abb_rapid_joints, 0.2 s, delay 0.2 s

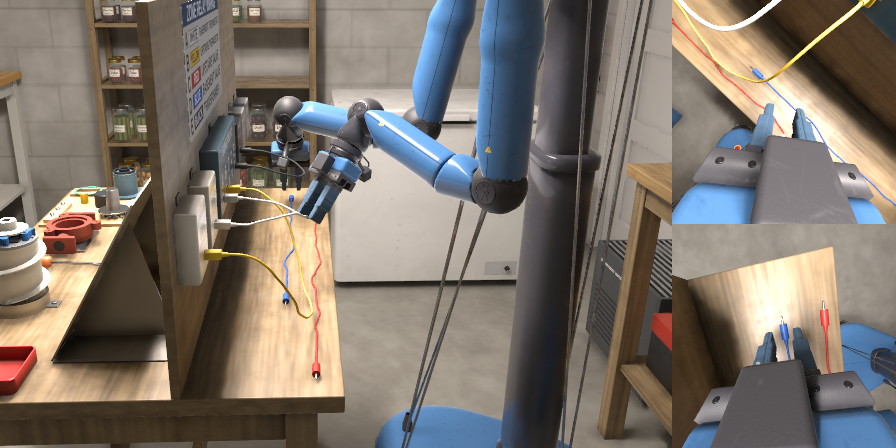R joints 12 4 96 -21 -95 74, 457 -375 49, 0 -36 -93, -100 -1 0, 27. L joints -44 -9 119 -38 -101 69, 400 91 134, 50 36 -79, 58 -81 0, 29. Torso joints 772. Base. Camera 385 1402 601, -2 -94 -35, -100 2 1
T_ROB_R: MoveAbsJ [12.0,4.4,95.9,-20.6,-95.1,74.4], vmax, fine, tool0;
T_ROB_R: g_MoveTo 26.5;
T_ROB_L: MoveAbsJ [-44.3,-8.6,119.4,-37.9,-100.6,69.2], vmax, fine, tool0;
T_ROB_L: g_MoveTo 29.1;
Set_torso [772.4];
Set_base [0.0,0.0,0.0];

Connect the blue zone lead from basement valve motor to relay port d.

T_ROB_R: MoveAbsJ [12.0,4.6,95.2,-20.8,-95.0,74.7], vmax, fine, tool0;
T_ROB_L: MoveAbsJ [-44.2,-8.6,119.5,-37.7,-100.8,69.2], vmax, fine, tool0;
Set_base [-0.1,0.0,0.0];
